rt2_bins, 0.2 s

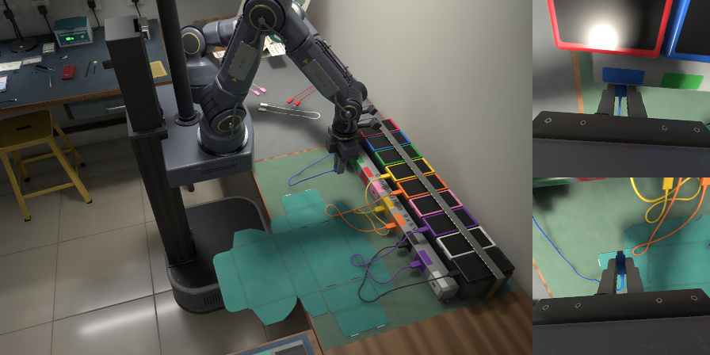R 353 -380 147, 0 1 -100, 0 -100 -1, 12. L 456 -202 37, -2 1 -100, 0 -100 -1, 15. Base. Camera -86 -1170 998, 19 68 -71, 96 -28 -2

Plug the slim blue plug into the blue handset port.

0 128 128 128 128 128 128 255 122 127 127 128 128 128 255 128 128 128
